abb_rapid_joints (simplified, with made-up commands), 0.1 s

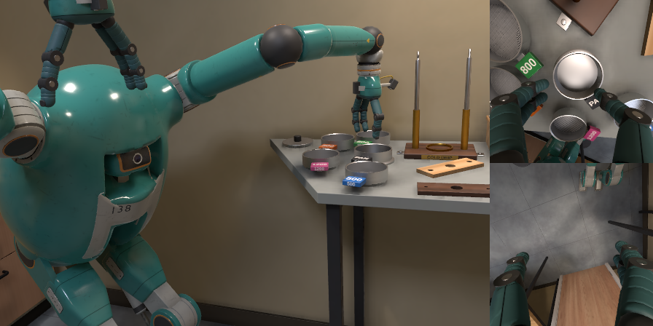R joints 163 85 -86 101 129 -115 -31, 402 -250 315, 0 0 -100, 0 100 0, 126, tips 0 -75 146, 12 74 147, -12 74 147. L joints 140 27 109 84 70 86 -121, 490 529 86, -1 1 -100, 74 -67 -1, 70, tips 0 44 146, 12 -42 147, -12 -45 147. Torso joints 323. Base. Camera 969 -656 382, -58 76 -28, 80 59 -8
T_ROB_R: MoveAbsJ [162.8,84.5,-86.1,101.5,129.0,-115.1,-31.2], v10, fine, tool0;
T_ROB_R: g_MoveTo 126.1;
T_ROB_R: Set_thumb [0.0,-74.9,145.6];
T_ROB_R: Set_index [11.5,73.6,146.7];
T_ROB_R: Set_middle [-11.5,73.6,146.7];
T_ROB_L: MoveAbsJ [139.6,26.8,108.6,84.2,70.0,85.7,-120.8], v10, fine, tool0;
T_ROB_L: g_MoveTo 69.9;
T_ROB_L: Set_thumb [0.0,43.8,145.9];
T_ROB_L: Set_index [11.5,-41.5,146.7];
T_ROB_L: Set_middle [-11.5,-44.9,146.8];
Set_torso [323.4];
Set_base [0.0,0.0,0.0];

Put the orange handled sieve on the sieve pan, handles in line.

T_ROB_L: MoveAbsJ [139.1,26.4,109.2,84.0,70.8,85.3,-120.3], v80, fine, tool0;
T_ROB_L: g_MoveTo 67.6;
T_ROB_L: Set_thumb [0.0,42.8,145.9];
T_ROB_L: Set_index [11.5,-39.5,146.7];
T_ROB_L: Set_middle [-11.5,-42.2,146.7];
